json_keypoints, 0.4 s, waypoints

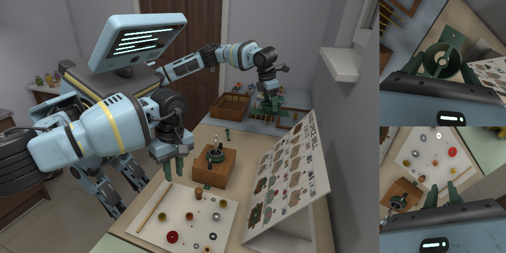R 467 -252 181, 0 0 -100, -50 -87 0, 25. L 668 281 213, 23 11 -97, 42 -91 0, 88. Base. Camera 704 -645 577, -37 80 -48, 91 41 -3
{"right": {"points": [467.2, -252.1, 300.7, 478.1, -232.5, 180.7, 455.8, -271.5, 180.7]}, "left": {"points": [639.8, 267.4, 328.5, 690.7, 232.2, 212.5, 645.0, 329.6, 212.7]}, "base": [0.0, 0.0, 0.000]}

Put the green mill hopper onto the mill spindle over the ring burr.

{"right": {"points": [466.4, -252.5, 301.7, 477.5, -232.9, 181.7, 455.2, -271.9, 181.7]}, "left": {"points": [547.0, 236.6, 339.9, 586.9, 194.6, 224.1, 568.2, 289.7, 223.8]}}
